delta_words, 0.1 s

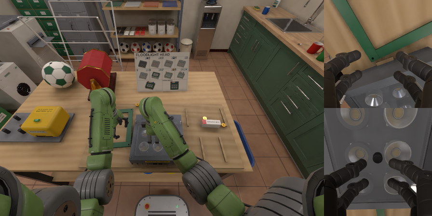R -42 655 321, 0 100 -1, 0 -1 -100, 34, tips 19 -25 147, 18 25 147, -18 24 147, -18 -24 147. L -234 639 353, 0 100 0, 42 0 91, 54, tips 19 35 146, 18 -35 147, -18 -35 146, -18 36 146. Base. Head 0 52. Camera 785, 0 79 62, 100 0 0

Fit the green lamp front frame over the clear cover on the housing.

R up 10 tipaway 0 open 1t500500500i500500500m500500500r500500500 L right 0 tipaway 0 close 1t500500500i500500500m500500500r500500500 B500500500
